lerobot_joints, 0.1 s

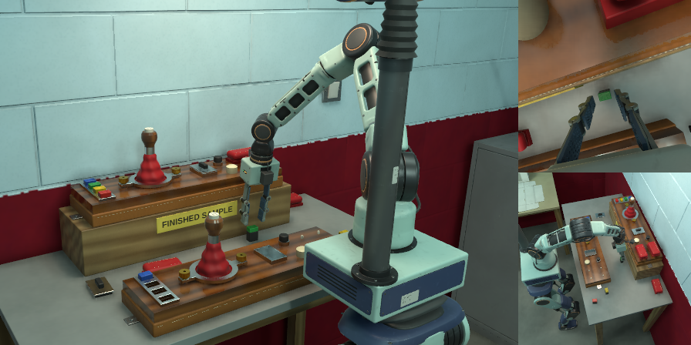R joints 36 45 45 111 -56 37 47, 535 -4 81, 17 -1 -99, -5 -100 0, 46. Torso joints 399. Base. Camera -780 907 751, 77 -55 -32, -57 -82 3
{"j1.pos": 35.6, "j2.pos": 44.9, "j3.pos": 45.2, "j4.pos": 111.1, "j5.pos": -56.1, "j6.pos": 36.9, "j7.pos": 47.4, "grip.pos": 33, "t1.pos": 399.1, "forward.pos": 0.0, "left.pos": 0.0, "turn_left.pos": 0.0}

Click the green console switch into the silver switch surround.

{"j1.pos": 35.3, "j2.pos": 44.7, "j3.pos": 44.8, "j4.pos": 111.4, "j5.pos": -56.6, "j6.pos": 36.2, "j7.pos": 48.0, "grip.pos": 33, "t1.pos": 399.1, "forward.pos": 0.0, "left.pos": 0.2, "turn_left.pos": 0.0}
